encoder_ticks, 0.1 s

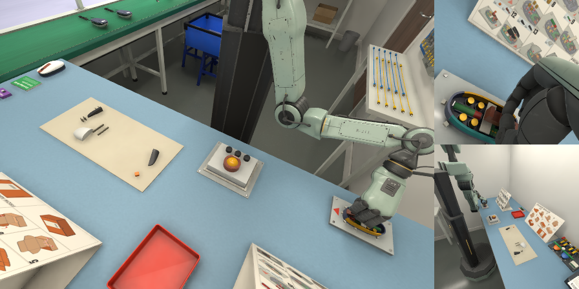R joints -54 20 93 -39 -107 73, 490 355 49, 0 0 -100, 83 -56 0, 0, tips 22 47 129, 25 63 131, 8 52 89, -13 48 79. Torso joints 631. Base. Camera 746 -151 621, -64 6 -76, -4 99 11
1436,2279,3110,1605,826,2884,0,22,47,129,25,63,131,8,52,89,-13,48,79,631,0,0,2048

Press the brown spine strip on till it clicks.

1436,2278,3100,1607,833,2891,0,23,49,128,25,61,130,8,52,85,-13,48,75,631,0,0,2048
